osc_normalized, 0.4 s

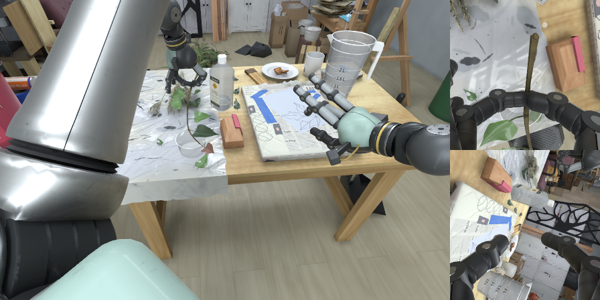R 588 174 260, 30 88 -38, -15 43 89, 35, tips 0 -27 145, 23 102 130, 0 25 146, -23 102 130. L 602 591 201, 24 -1 -97, 42 -90 12, 0, tips 0 10 129, 23 -78 145, 0 -4 131, -23 -79 145. Camera 120 54 595, 56 46 -69, 63 -77 0

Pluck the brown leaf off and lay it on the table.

[0.022, 0.125, -0.026, 0.240, -0.069, 0.003, 0.44, 0.000, 0.000, 0.000, 0.000, 0.000, 0.000, 0.000, 0.000, 0.000, 0.000, 0.000, 0.000, -0.006, 0.001, 0.093, -0.093, -0.023, 0.449, 0.99, 0.000, 0.000, 0.000, 0.000, 0.000, 0.000, 0.000, 0.000, 0.000, 0.000, 0.000, 0.000]
